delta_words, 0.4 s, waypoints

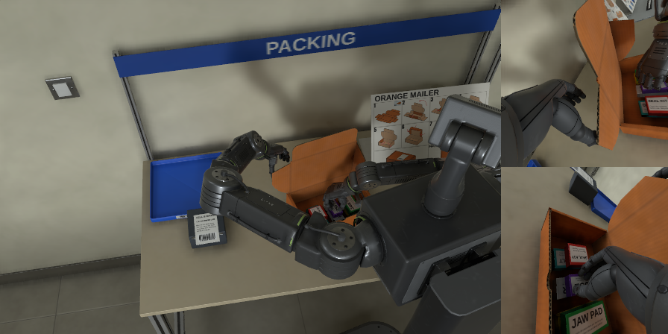R 221 1267 888, 9 100 -3, -94 9 33, 16, tips 13 24 105, 18 52 105, 3 53 105, -10 55 102, -23 57 92. L 38 1148 973, 17 98 -12, -57 0 -82, 69, tips 13 2 104, 18 -81 105, 3 -80 105, -10 -81 102, -23 -81 89. Base. Camera 1327, -4 76 65, 100 5 0

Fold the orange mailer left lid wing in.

R right 2 down 7 near 1 tipright 1 open 5t500499500i500507502m500503502r500500500l500501500 L right 4 near 5 tipaway 0 close 1i500500500m500500500r500500500l500500500 B500500500
